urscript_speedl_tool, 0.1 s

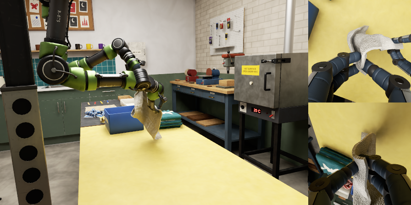R 6 231 1135, 5 84 54, -78 37 -51, 0, tips 0 -7 146, 12 5 147, -12 4 148. L -88 124 1202, 19 98 6, 63 -7 -77, 0, tips 0 8 146, 12 -6 147, -12 -6 147. Base. Camera 1227, -1 17 99, 100 4 0

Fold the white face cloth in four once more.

speedl(in_tool([-0.029, -0.035, -0.038, -0.17, 0.22, -0.48]), a=5) # right
rq_move(255) # right
set_thumb([0.000, 0.000, 0.000]) # right
set_index([0.000, 0.000, 0.000]) # right
set_middle([0.000, 0.000, 0.000]) # right
speedl(in_tool([-0.044, -0.045, -0.011, 0.01, 0.03, 0.42]), a=5) # left
rq_move(255) # left
set_thumb([0.000, 0.000, 0.000]) # left
set_index([0.000, 0.000, 0.000]) # left
set_middle([0.000, 0.000, 0.000]) # left
set_base([0.000, 0.000, 0.00])
